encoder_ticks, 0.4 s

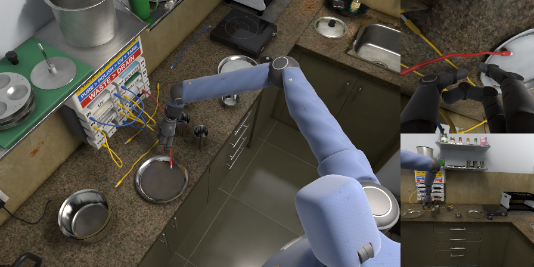R joints 87 32 -113 78 -48 8 -12, 920 -159 69, 13 28 -95, -87 48 3, 0, tips 0 -10 169, 15 29 178, -15 -25 119. Torso joints 862. Base. Camera 128 312 1502, 41 -37 -83, -67 -74 0
3039,2412,766,2938,1496,2135,1911,0,0,-10,169,15,29,178,-15,-25,119,862,0,0,2048

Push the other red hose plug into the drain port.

3021,2406,765,2923,1510,2130,1901,0,0,-10,169,15,29,178,-15,-25,119,862,0,0,2048
